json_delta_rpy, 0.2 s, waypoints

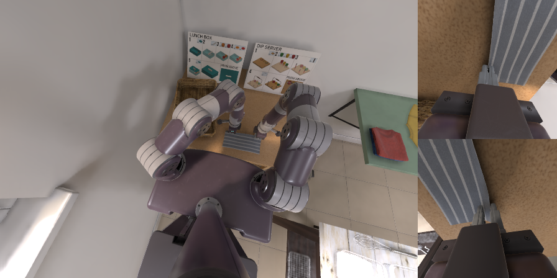R 422 -211 824, 0 0 -100, 100 1 0, 17. L 416 -36 824, 0 0 -100, -100 -1 0, 2. Base. Camera -2 12 1693, 35 9 -93, 25 -97 0

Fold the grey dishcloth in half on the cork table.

{"right": {"position": {"x": 6.0, "y": -0.4, "z": 1.0}, "grip": 0.36}, "left": {"position": {"x": 6.0, "y": -0.5, "z": 1.1}, "rotation": {"roll": 0.0, "pitch": 0.0, "yaw": -0.1}, "grip": 0.36}, "base": {"forward": 0.1, "left": -0.2, "turn_left": 0.0}}
